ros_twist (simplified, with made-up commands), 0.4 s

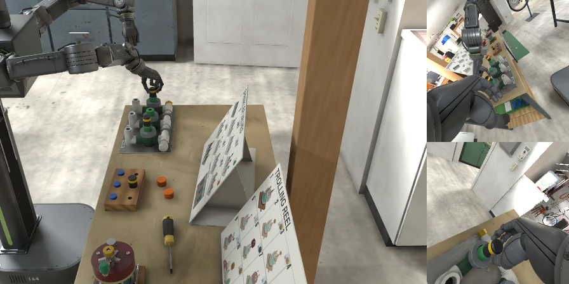R 552 71 118, 0 1 -100, 94 33 0, 21, tips 7 24 104, 22 57 106, 3 58 106, -9 36 47, -18 35 43. L 442 281 203, 1 0 -100, -26 97 0, 31, tips 13 -17 105, 20 -61 105, 6 -61 105, -9 -34 55, -18 -32 50. Base. Camera 745 -1587 995, 3 82 -56, 100 -3 1

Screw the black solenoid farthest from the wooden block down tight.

right_twist: {linear: {x: 0.001, y: 0.000, z: -0.001}, angular: {x: 0.00, y: 0.00, z: 0.00}}
right_gripper: {position: 0.035}
right_thumb: {thumb_x: 0.005, thumb_y: -0.026, thumb_z: 0.001}
right_index: {index_x: -0.002, index_y: 0.021, index_z: 0.001}
right_middle: {middle_x: 0.000, middle_y: 0.020, middle_z: 0.001}
right_ring: {ring_x: 0.001, ring_y: -0.003, ring_z: 0.006}
right_little: {little_x: 0.000, little_y: 0.000, little_z: 0.000}
left_twist: {linear: {x: 0.001, y: 0.000, z: 0.000}, angular: {x: 0.00, y: 0.00, z: 0.00}}
left_gripper: {position: 0.031}
left_thumb: {thumb_x: 0.000, thumb_y: 0.000, thumb_z: 0.000}
left_index: {index_x: 0.000, index_y: 0.000, index_z: 0.000}
left_middle: {middle_x: 0.000, middle_y: 0.000, middle_z: 0.000}
left_ring: {ring_x: 0.000, ring_y: 0.000, ring_z: 0.000}
left_little: {little_x: 0.000, little_y: 0.000, little_z: 0.000}
cmd_vel: {linear: {x: 0.000, y: 0.000}, angular: {z: 0.000}}
